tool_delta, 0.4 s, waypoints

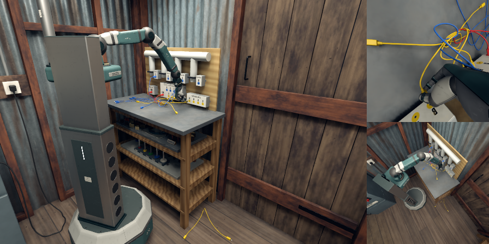R 20 416 1575, 72 69 -9, -58 67 47, 1, tips 16 34 125, 16 56 126, 6 45 63. Base. Camera 1325, 0 35 93, 100 -1 0

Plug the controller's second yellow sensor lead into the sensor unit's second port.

R496500502499503502499t501520493i504479491m500500500
